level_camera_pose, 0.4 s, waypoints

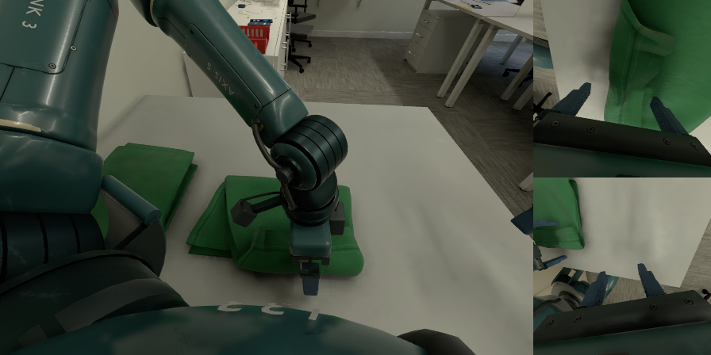R 329 233 159, -26 96 -4, 95 26 16, 54. L 70 359 185, 13 99 -1, 10 0 100, 104. Base. Head 35 45. Camera 1176, 0 71 71, 100 0 0
R582558290474596496595526516054 L517590296513599499510500600104 B500500500 E500500

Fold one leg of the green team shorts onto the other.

L517590296512599497510502600104
